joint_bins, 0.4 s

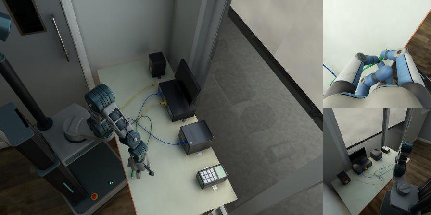R joints 53 31 4 135 -2 42 142, 195 -393 866, 2 2 -100, -71 70 0, 2, tips 0 -7 156, 28 0 158, 0 14 155, 24 0 98. Torso joints 550. Base. Camera -66 -757 2124, 41 38 -83, 74 -67 5

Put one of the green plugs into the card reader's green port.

127 110 129 116 139 117 75 0 128 128 128 128 128 128 128 128 128 128 128 128 128 128 128 128
